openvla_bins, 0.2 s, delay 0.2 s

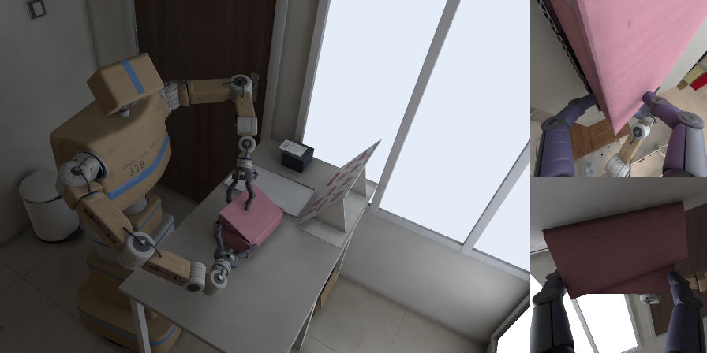R -104 224 1577, 26 -51 82, -88 -48 -2, 126, tips 0 -74 146, 0 74 147. L -102 111 1644, -14 99 -1, 82 11 -57, 59, tips 0 39 146, 0 -36 147. Base. Camera 1297, 10 -74 -66

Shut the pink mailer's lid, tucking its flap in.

128 128 128 128 128 128 255 128 128 127 128 128 128 124 130 132 143 113 147 106 128 127 128 128 130 128 128 128 128
